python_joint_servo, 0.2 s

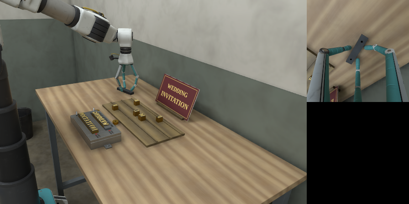R joints 64 -7 -87 51 65 -78 43, 622 123 19, 0 0 -100, 96 27 0, 50, tips 0 -31 200, 27 16 200, -27 16 200. Torso joints 534. Base. Camera 7 -1089 529, 51 76 -40, 84 -54 3
arm.servo_j([1.109, -0.118, -1.515, 0.884, 1.141, -1.367, 0.759])
arm.gripper.move(0.050)
arm.move_thumb(0.000, -0.031, 0.200)
arm.move_index(0.027, 0.016, 0.200)
arm.move_middle(-0.027, 0.016, 0.200)
torso.move(0.534)
base.move(0.000, 0.000, 0.000)

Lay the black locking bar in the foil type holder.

arm.servo_j([1.103, -0.124, -1.517, 0.869, 1.137, -1.358, 0.752])
arm.gripper.move(0.037)
arm.move_thumb(0.000, -0.022, 0.200)
arm.move_index(0.020, 0.011, 0.200)
arm.move_middle(-0.019, 0.012, 0.200)
